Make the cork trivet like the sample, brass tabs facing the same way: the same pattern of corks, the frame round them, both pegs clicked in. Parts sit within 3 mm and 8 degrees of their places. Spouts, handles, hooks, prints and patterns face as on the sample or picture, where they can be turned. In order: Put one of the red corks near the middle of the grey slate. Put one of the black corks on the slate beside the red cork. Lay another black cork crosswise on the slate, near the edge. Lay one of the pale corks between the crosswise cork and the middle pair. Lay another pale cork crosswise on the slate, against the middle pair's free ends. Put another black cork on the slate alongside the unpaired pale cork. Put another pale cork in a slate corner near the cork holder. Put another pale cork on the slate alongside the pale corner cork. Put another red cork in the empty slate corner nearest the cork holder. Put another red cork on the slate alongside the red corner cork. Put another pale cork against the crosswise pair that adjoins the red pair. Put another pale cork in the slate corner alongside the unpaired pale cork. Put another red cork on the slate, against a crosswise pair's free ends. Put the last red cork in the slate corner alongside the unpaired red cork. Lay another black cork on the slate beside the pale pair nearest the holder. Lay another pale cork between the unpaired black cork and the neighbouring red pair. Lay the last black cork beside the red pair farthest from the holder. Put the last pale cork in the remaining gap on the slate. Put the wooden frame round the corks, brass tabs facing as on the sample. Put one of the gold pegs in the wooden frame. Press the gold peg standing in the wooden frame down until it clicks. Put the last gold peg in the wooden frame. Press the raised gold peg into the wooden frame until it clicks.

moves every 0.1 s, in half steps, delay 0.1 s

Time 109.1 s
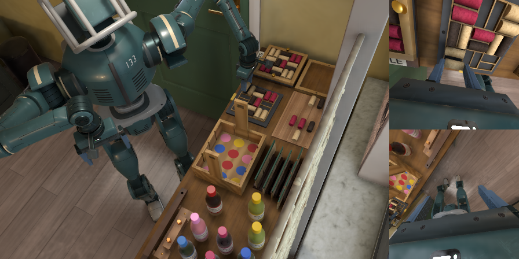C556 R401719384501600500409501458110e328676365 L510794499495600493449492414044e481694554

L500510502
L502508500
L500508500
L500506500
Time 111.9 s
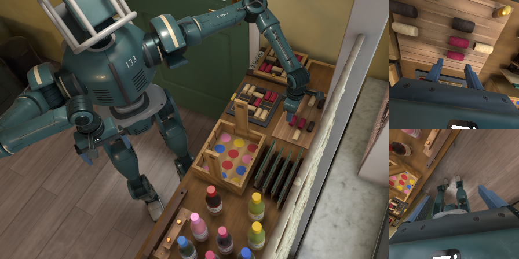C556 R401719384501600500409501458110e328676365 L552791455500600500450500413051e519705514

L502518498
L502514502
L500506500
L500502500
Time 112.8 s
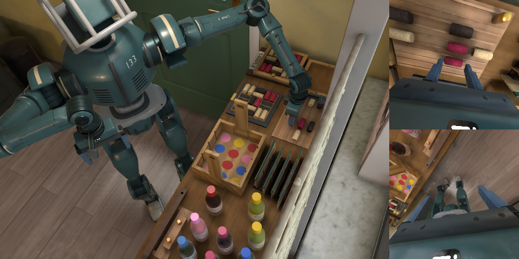C556 R401719384501600500409501458110e328676365 L553794454500600500450500413051e520706513

L500514502500498500500
L500516500
L500514500
L500510500
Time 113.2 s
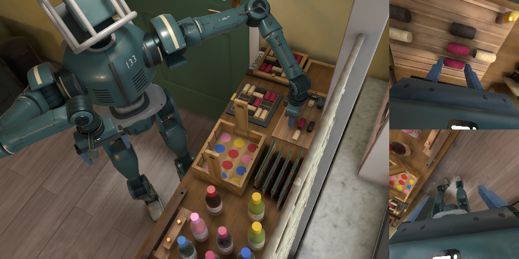C556 R401719384501600500409501458110e328676365 L553797454500600500452500413051e521707512

hold
L500502500
L500502500500500500489
hold
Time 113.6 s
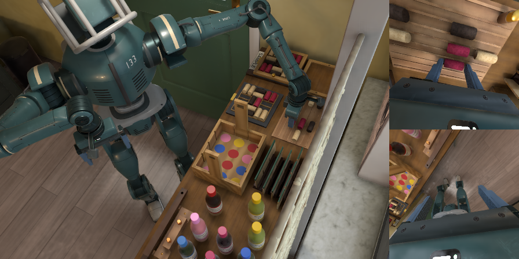C556 R401719384501600500409501458110e328676365 L553798454500600500452500413051e521707511

hold
hold
L500498500500500500493
L500494500
L500486500
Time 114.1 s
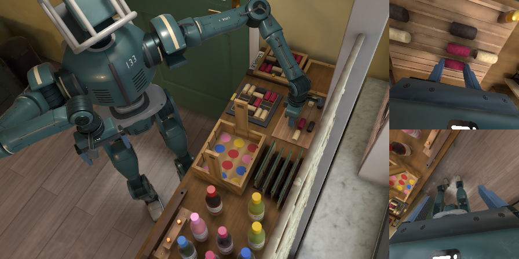C556 R401719384501600500409501458110e328676365 L553798454500600500452500413044e521707512

L500472500
L496460501
L485462506500500502500
L470470511498500502500
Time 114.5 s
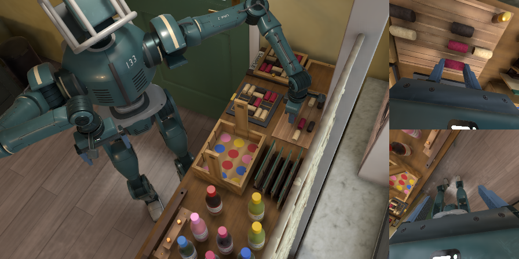C556 R401719384501600500409501458110e328676365 L551790455500600500451500413044e519705516

L443482525498500502500
Re500498500 L421494535497502504500e469492560
L408500541495502503500
L401500542
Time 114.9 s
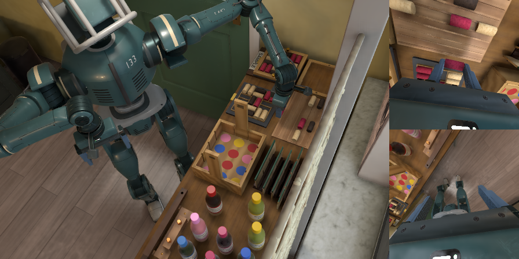C556 R401719384501600500409501458110e328676365 L538788460499600498451497413044e515704524

L398500547497502504500
L399498545497502504500
L405500543497502504500e455486551
L414500538497502504500e456490545
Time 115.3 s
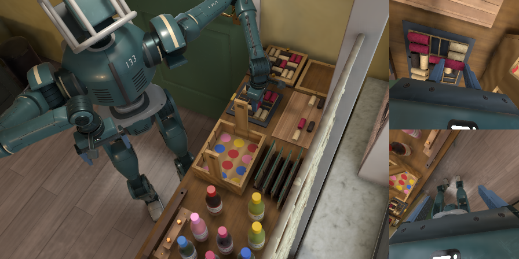C556 R400719384501600500409501458110e328676365 L513788471497600495450494414044e502699540

L436502528497500504500
L458506517498500502500
L480512509
L493516503
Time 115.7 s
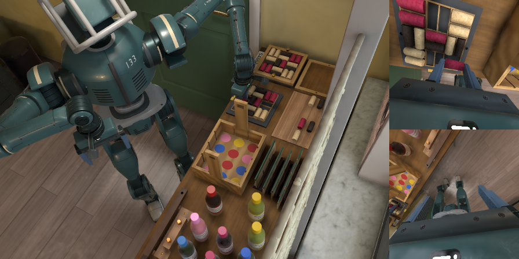C556 R400719384501600500409501458110e328676365 L503789475496600493449492414044e497698544

L500514502
hold
L500502500
hold
hold
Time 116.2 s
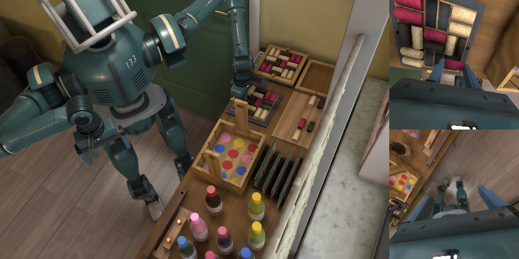C556 R401719384501600500409501458110e328676365 L503791475496600493450492414044e498698543

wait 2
L502508502
L501518504
L502520502
L502518500
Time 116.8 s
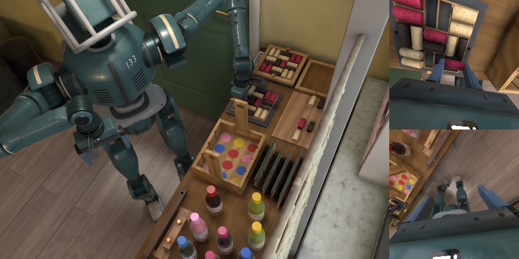C556 R401719384501600500409501458110e328676365 L503794475496600493450492414044e499698542

L500514502
L500510502
L502508500
L500508500
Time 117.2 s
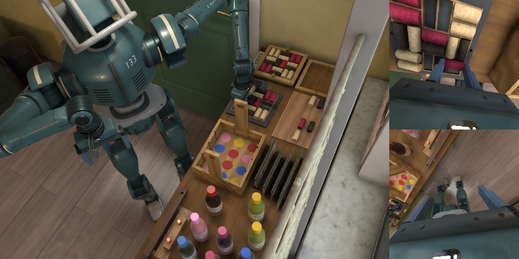C556 R401719384501600500409501458110e328676365 L503796476496600493450492414044e501698541

hold
L500502498500500500510
L500500498500500500507
L500500500
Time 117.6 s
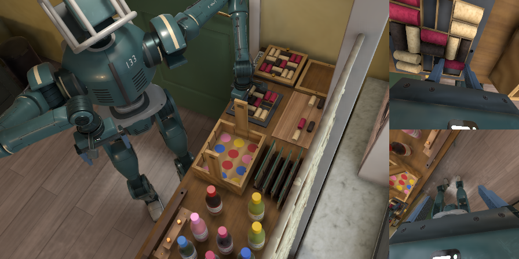C556 R401719384501600500409501458110e328676365 L503798476496600493450492414050e501699540

hold
hold
L500496500
L500488500
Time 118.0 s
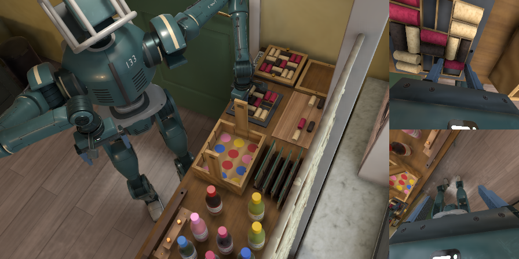C556 R401719384501600500409501458110e328676365 L503797476496600493450492414051e501699541

L502476498
L507468497e483500515
L518472489
L536482480502500500500
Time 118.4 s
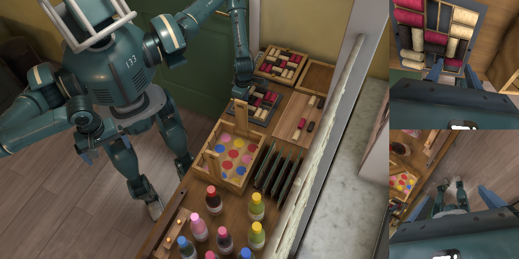C556 R400719384501600500409501458110e328676365 L504792475496600493450492414051e499698543

L562494470502500498500
L582500461502500498500
L589500456502500498500
L593500455502498498500
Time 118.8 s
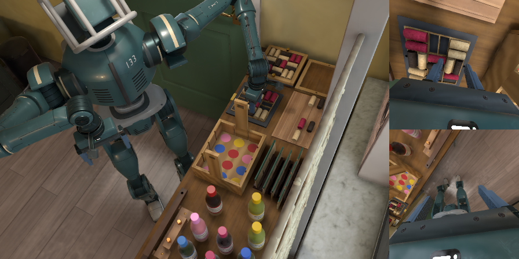C556 R401719384501600500409501458110e328676365 L519790468497600495449494414051e504700537

L595500455503498496500
L595500455503500496500
L593502455502500498500
L593502455504500499500
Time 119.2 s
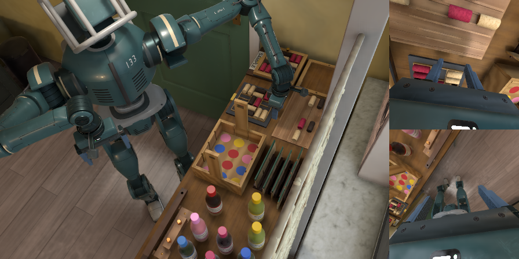C556 R401719384501600500409501458110e328676365 L543790458498600497450496413051e516704521

L586500460505500497500
L575500466
L553504477501500496500
L531508485501500496500
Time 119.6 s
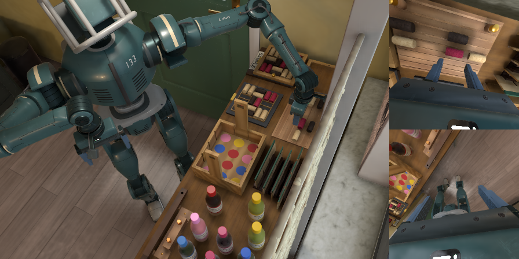C556 R401719384501600500409501458110e328676365 L558790451499600499450499413051e521706511

L515512494
L504516499
L500512502
L500506502
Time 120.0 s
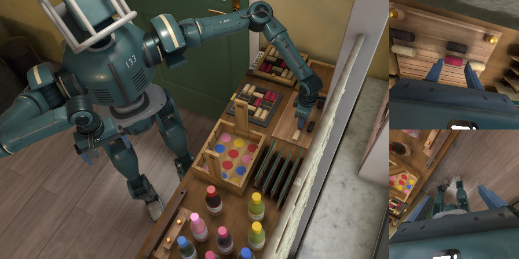C556 R401719384501600500409501458110e328676365 L561793450500600500450500413051e522707506

hold
hold
hold
L500504500502498500500
L500510502
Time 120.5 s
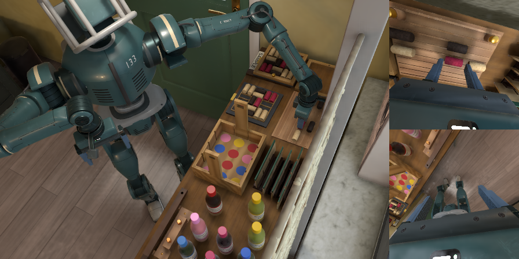C556 R401719384501600500409501458110e328676365 L561794450500600500451500413051e523707506

L500514502500498500500
L502516502
L500514500
L500510500
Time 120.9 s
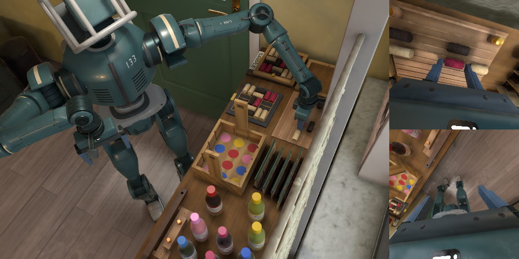C556 R401719384501600500409501458110e328676365 L561797450500600500451500413051e523708505

L500506500
hold
hold
L500500500500500500489
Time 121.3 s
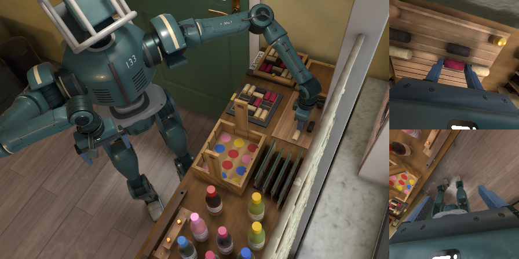C556 R401719384501600500409501458110e328676365 L561798450500600500451500413051e523708504

hold
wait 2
L500500500500500500493
L500496500
L500490500
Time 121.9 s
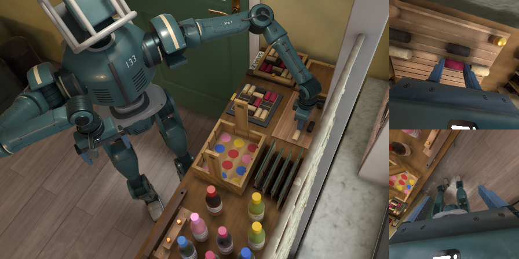C556 R401719384501600500409501458110e328676365 L561798450500600500451500413044e523708504

L500474498
L498464500
L489464504
L478468510498500502500
